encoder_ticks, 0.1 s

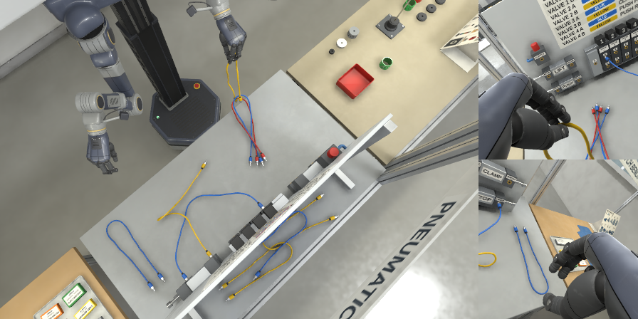R joints 31 30 9 124 -3 -100 -2, 414 -459 1151, 22 -17 -96, 73 -62 28, 27, tips 15 26 125, 24 68 126, 6 68 125, -10 40 66, -22 39 60. L joints 40 85 -52 127 60 -103 75, 430 98 1262, 21 -24 -95, -98 -3 -21, 0, tips 12 -39 125, 23 -53 126, 6 -48 124, -11 -43 56, -22 -42 51. Torso joints 692. Base. Camera 892 -277 2173, -18 16 -97, 67 74 0
2400,2388,2150,3457,2013,910,2020,27,15,26,125,24,68,126,6,68,125,-10,40,66,-22,39,60,2501,3015,1462,3490,2729,880,2900,0,12,-39,125,23,-53,126,6,-48,124,-11,-43,56,-22,-42,51,692,0,0,2048

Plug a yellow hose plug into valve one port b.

2400,2388,2150,3457,2013,910,2020,27,15,26,125,24,68,126,6,68,125,-10,40,66,-22,39,60,2501,3016,1462,3489,2729,879,2901,0,18,-68,112,20,-37,119,4,-36,118,-10,-43,55,-21,-41,51,692,0,0,2048
